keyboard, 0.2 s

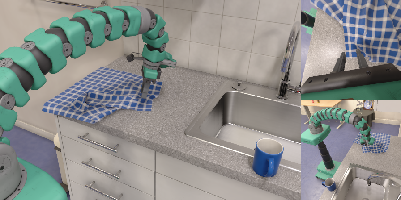R -31 641 1127, -23 97 -3, -9 0 100, 33. Camera 713, 0 51 86, 100 1 0

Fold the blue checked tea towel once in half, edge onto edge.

> d16 f16 i1 e4 j4
